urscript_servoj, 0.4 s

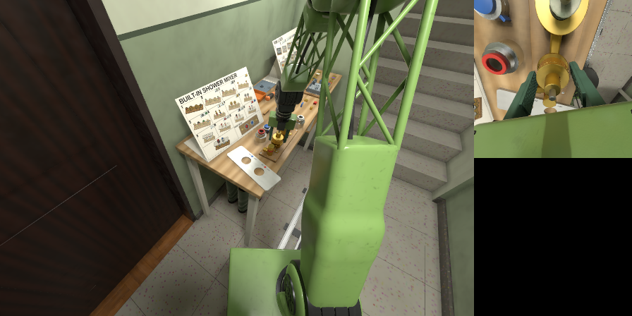R joints -2 27 128 0 24 -165, 650 22 53, 0 0 -100, -22 -98 0, 58. Torso joints 573. Camera 18 197 641, 66 2 -76, 3 -100 0
servoj([-0.0366, 0.4761, 2.2392, 0.0007, 0.4255, -2.8859])
rq_move(112)
set_torso([0.573])

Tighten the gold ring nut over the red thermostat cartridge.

servoj([-0.0365, 0.4761, 2.2392, 0.0008, 0.4255, -2.8792])
rq_move(210)
